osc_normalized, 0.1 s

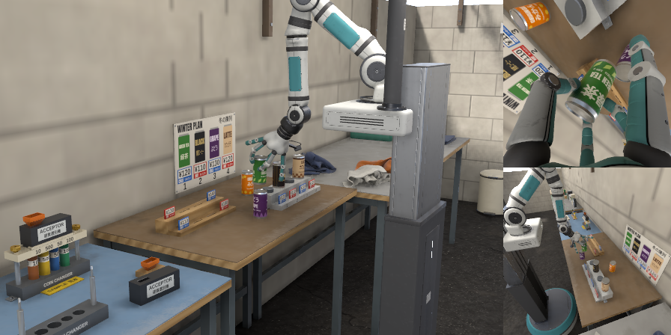R 482 88 203, 63 4 -78, -6 100 0, 50, tips 0 -30 146, 94 -30 143, 20 29 147, -20 28 146, -100 -32 140. Base. Camera -679 1888 656, 54 -81 -21, -83 -56 0

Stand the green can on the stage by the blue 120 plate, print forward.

[0.050, -0.155, -0.020, -0.001, 0.000, -0.064, 0.55, 0.000, 0.000, 0.000, 0.000, 0.000, 0.000, 0.000, 0.000, 0.000, 0.000, 0.000, 0.000, 0.000, 0.000, 0.000, 0.000, 0.000, 0.000]
